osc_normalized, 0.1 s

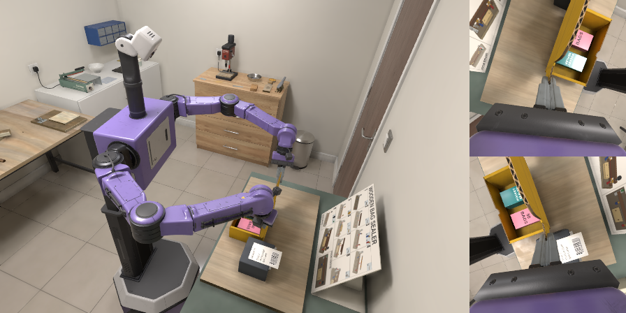R 608 -175 198, 11 36 -93, 95 -31 0, 2. L 644 96 198, 1 -37 -93, -100 -4 0, 2. Base. Camera 597 -859 991, -14 79 -59, 97 21 6

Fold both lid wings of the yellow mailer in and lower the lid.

[-0.020, 0.009, 0.000, -0.002, -0.003, -0.144, 0.93, -0.024, -0.002, 0.000, 0.000, -0.002, 0.130, 0.93, 0.000, 0.000, 0.000]
